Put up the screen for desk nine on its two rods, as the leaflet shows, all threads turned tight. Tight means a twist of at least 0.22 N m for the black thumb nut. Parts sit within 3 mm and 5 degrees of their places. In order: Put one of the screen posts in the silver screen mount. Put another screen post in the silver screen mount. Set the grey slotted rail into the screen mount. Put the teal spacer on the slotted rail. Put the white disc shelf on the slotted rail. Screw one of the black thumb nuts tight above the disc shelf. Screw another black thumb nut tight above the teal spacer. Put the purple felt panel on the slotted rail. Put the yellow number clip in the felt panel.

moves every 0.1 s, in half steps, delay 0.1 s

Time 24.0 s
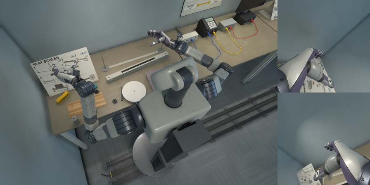C561 R523692465401509490489490599096t515488623i521606624m504606625r487607622l472604602e643711407 L397676393477513596597503523096t515512623i521394624m504394625r487393622l472396602e433744313

hold
B500504500
B500516500
B500531500
B500544499
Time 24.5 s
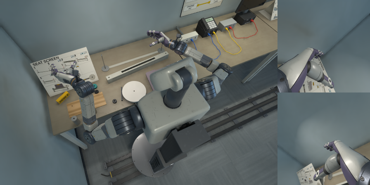C561 R520692464401508490489490599096t515488623i521606624m504606625r487607622l472604602e641711406 L395675392477513596597504523096t515512623i521394624m504394625r487393622l472396602e431744312

B500553499
B501558499
B501557499
B500551499
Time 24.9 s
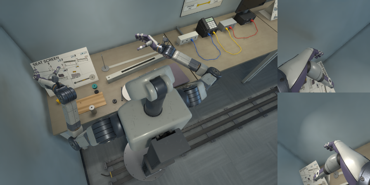C561 R497692454401509490489490599096t515488623i521606624m504606625r487607622l472604602e621711398 L372676383477513597597503523096t515512623i521394624m504394625r487393622l472396602e411744304

B499540500
B500526500
B501511500
hold
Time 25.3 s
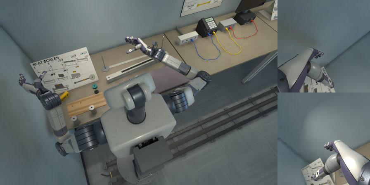C561 R482691447401509490489489599096t515488623i521606624m504606625r487607622l472604602e604712390 L357676376478513597597503522096t515512623i521394624m504394625r487393622l472396602e394744297

hold
hold
hold
hold
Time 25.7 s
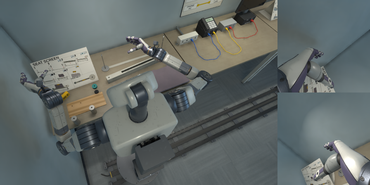C561 R485692448401508490490490599096t515488623i521606624m504606625r487607622l472604602e604711390 L359675377477513597597503522096t515512623i521394624m504394625r487393622l472396602e394744297

hold
hold
hold
hold
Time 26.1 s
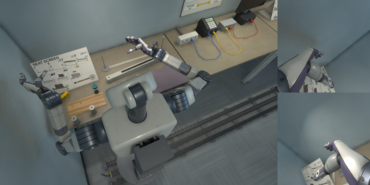C561 R484692448401509490489490599096t515488623i521606624m504606625r487607622l472604602e604711390 L359676377477513597597503522096t515512623i521394624m504394625r487393622l472396602e394744297

hold
Rr500499500
Ri501500500m501500500r500482501l500495503
Ri502500500r501452490l503467506
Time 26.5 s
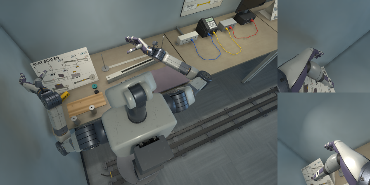C561 R484692448401509490489490599096t515488623i521606624m504606625r487605622l472604602e604711390 L358676377477513597597503522096t515512623i521394624m504394625r487393622l472396602e394744297

Ri502500500m502500500r502438461l507440489
Rr502457449l507443460
Rr501483462l502471455
Rr501498481
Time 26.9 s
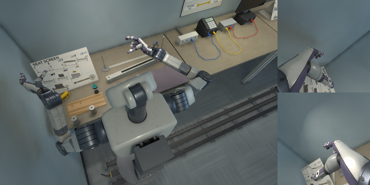C561 R484692448401509490489490599096t515488623i523606624m506606625r489541578l478538580e604711390 L358676377477513597597503522096t515512623i521394624m504394625r487393622l472396602e394744297

Rl500501489
Rr500500495l501500495
Lr500501500
Rr500500499 Li501500500m501500500r500518501l500505503
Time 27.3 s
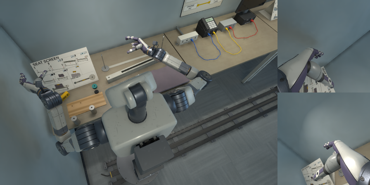C561 R484692448401509490489490599096t515488623i523606624m506606625r490540567l478539560e604711390 L358676377477513597597503522096t515512623i521394624m504394625r487393622l472396602e394744297

Li502500500r501547490l503533506
Li502500500m502500500r502562461l507560489
Lr502544450l507557460
Lr501517458l502529455
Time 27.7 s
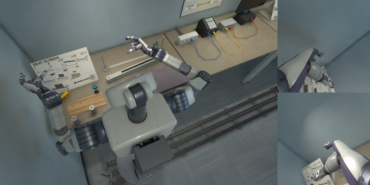C561 R484692448401509490489490599096t515488623i523606624m506606625r490540566l479539559e604711390 L358676377477513597597503522096t515512623i523395624m506394625r489453597l477445601e394744297

Lr501502480l501506472
hold
Ll501500498
R499500498498500501500 Lr500500499l501500498
R496500495492498506500
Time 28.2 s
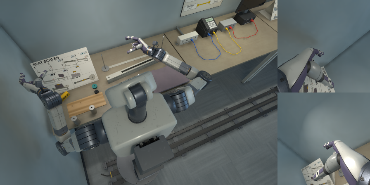C561 R484692448401509490489490599096t515488623i523606624m506606625r490540566l479539559e604711390 L358676377477513597597503522096t515512623i523394624m506394625r490460567l479462563e394744297

R490500494484494512500 Ll500500498
R487502491476492518500
R482500486467490525500
R479500484458488532500 Ll500499499
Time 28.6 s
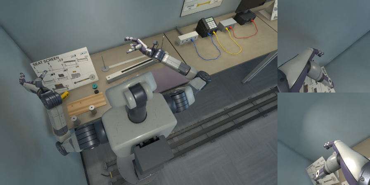C561 R482691447401499486486500599096t515488623i523606624m506606625r490540566l479539559e603713391 L358676377477513597597503522096t515512623i523394624m506394625r490460566l479462561e394744297

R477498485449486538500
R476498487440484542500
R477500489431482547500
R476500492424480550500
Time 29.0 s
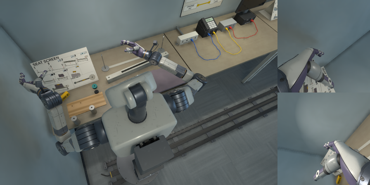C561 R477690443407467483472531591096t515488623i523606624m506606625r490540566l479539559e598719390 L358676377477513597597503522096t515512623i523394624m506394625r490460566l478461560e394744297

R477504498416480556500
R478510506409480560500e469530500
R481520511403480560500e469528500
R479530517397480563500e464534495
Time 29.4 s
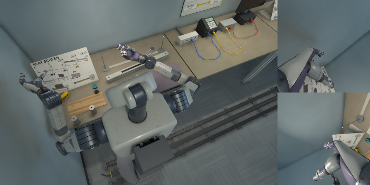C561 R473689444431428505441560554096t515488623i523606624m506606625r490540566l479539559e592726390 L358676377477513597597503522096t515512623i523394624m506394625r490460566l478461560e394744297

R476548518391480564500e459540489
R474560519389480565500e457540485
R469576515385482565500
R464592508380484565500
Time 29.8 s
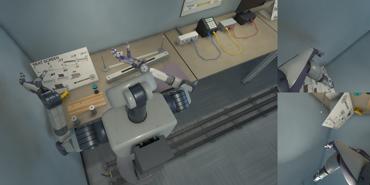C561 R470699450463428559410544497096t515488623i523606624m506606625r490540566l479539559e583734388 L358676377477513597597503522096t515512623i523394624m506394625r490460566l478461560e394744297

R457606499378488561500e454536482
R449616482378490559500e455532484
R443620465379492557500e455530480
R439620447380496551500e455530475
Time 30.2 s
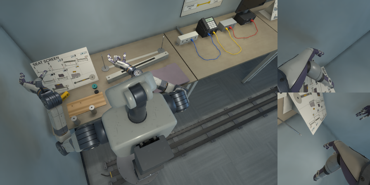C561 R461723451476490597405483475096t515488623i523606624m506606625r490540566l479539559e573743384 L358676377477513597597503522096t515512623i523394624m506394625r490460566l478461560e394744297

R436614429380498547500e455528475
R436606413387500542500e456526474
R435596403389502536500e456524474
R438582395394502529500e459520475
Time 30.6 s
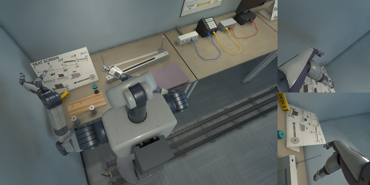C561 R447751435465559573420441510096t515488623i523606624m506606625r490540566l479539559e563749378 L358676377477513597597503522096t515512623i523394624m506394625r490460566l478461560e394744297

R443568387400504524500e462518476
R449556385407504519500e464516475
R454542391416504514500e467512478
R460528399425502510500e470510479
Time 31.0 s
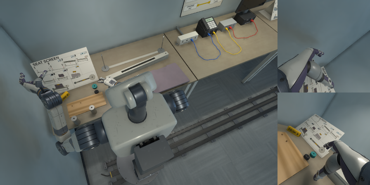C561 R434767409453587516431452555096t515488623i523606624m506606625r490540566l479539559e554753372 L358676377477513597597503522096t515512623i523394624m506394625r490460566l478461560e394744297

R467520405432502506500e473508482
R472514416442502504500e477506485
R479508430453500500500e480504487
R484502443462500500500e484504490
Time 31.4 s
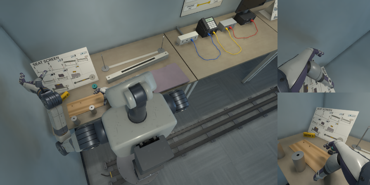C561 R427772387448581473435482574096t515488623i523606624m506606625r490540566l479539559e548755368 L358676377477513597597503522096t515512623i523394624m506394625r490460566l478461560e394744297

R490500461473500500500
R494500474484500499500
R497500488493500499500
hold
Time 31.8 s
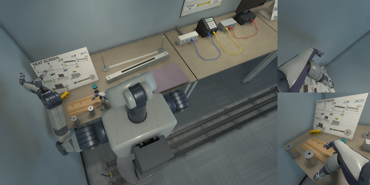C561 R424772377448574457435499576096t515488623i523606624m506606625r490540566l479539559e545756365 L358676377477513597597503522096t515512623i523394624m506394625r490460566l478461560e394744297

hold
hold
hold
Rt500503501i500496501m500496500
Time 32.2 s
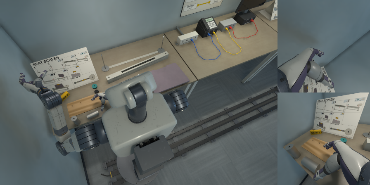C561 R424772376448573456435500576096t515488623i523606624m506606625r490540566l479539559e545756365 L358676377477513597597503522096t515512623i523394624m506394625r490460566l478461560e394744297

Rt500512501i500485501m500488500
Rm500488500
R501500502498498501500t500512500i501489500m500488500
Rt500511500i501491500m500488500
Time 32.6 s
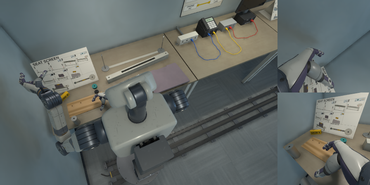C561 R424772376448573456435500576082t515498625i523592626m506596625r490540566l479539559e545756365 L358676377477513597597503522096t515512623i523394624m506394625r490460566l478461560e394744297

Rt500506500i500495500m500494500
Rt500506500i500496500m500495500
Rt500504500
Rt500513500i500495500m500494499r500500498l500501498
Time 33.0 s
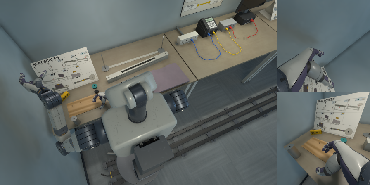C561 R424772377448573455434500575064t515507624i524585626m506586625r490540566l479539559e545756366 L358676377477513597597503522096t515512623i523394624m506394625r490460566l478461560e394744297

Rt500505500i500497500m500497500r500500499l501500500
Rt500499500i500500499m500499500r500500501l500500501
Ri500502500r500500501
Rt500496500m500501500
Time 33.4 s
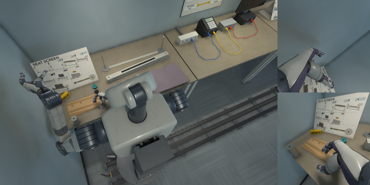C561 R424772377448573455434500575053t515514624i524581625m506582625r490540566l479539559e545756366 L358676377477513597597503522096t515512623i523394624m506394625r490460566l478461560e394744297

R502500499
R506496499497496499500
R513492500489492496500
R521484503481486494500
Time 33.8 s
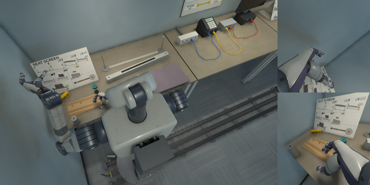C561 R425772376449573454433501575058t515511624i524583626m506583625r490540566l478539560e546756367 L358676377477513597597503522096t515512623i523394624m506394625r490460566l478461560e394744297

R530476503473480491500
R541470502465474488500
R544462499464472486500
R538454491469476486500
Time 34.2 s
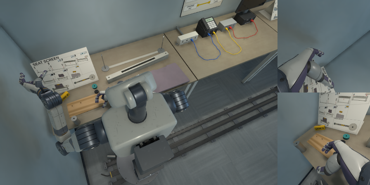C561 R432767376462565435425519563058t515511624i524583626m506583625r490540566l478539560e549751377 L358676377477513597597503522096t515512623i523394624m506394625r490460566l478461560e394744297

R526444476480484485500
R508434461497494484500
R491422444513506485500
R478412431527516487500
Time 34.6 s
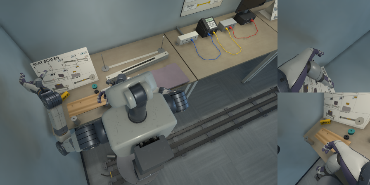C561 R438755371476558422421535550058t515511624i524583626m506583625r490540566l478539560e547746384 L358676377477513597597503522096t515512623i523394624m506394625r490460566l478461560e394744297

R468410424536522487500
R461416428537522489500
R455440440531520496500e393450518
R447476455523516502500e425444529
